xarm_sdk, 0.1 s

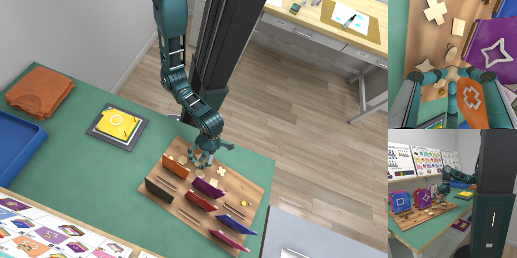R 17 367 80, 31 40 -86, 76 44 48, 25, tips 0 -20 151, 19 11 151, -18 10 151. Base. Camera 215 558 863, -25 -39 -89, -95 26 15
arm.set_servo_cartesian([17.2, 367.3, 80.4, 151.1, -9.6, 125.5])
arm.set_gripper_position(144)
arm.move_thumb(0.0, -20.2, 150.8)
arm.move_index(19.1, 11.0, 150.8)
arm.move_middle(-17.5, 10.1, 150.9)
base.move(0.0, 0.0, 0.0)

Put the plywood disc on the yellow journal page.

arm.set_servo_cartesian([52.5, 337.3, 81.9, 146.1, -7.0, 134.2])
arm.set_gripper_position(59)
arm.move_thumb(0.0, -16.1, 148.9)
arm.move_index(12.1, 7.0, 147.8)
arm.move_middle(-9.6, 6.1, 147.1)
base.move(0.2, 0.0, 0.0)
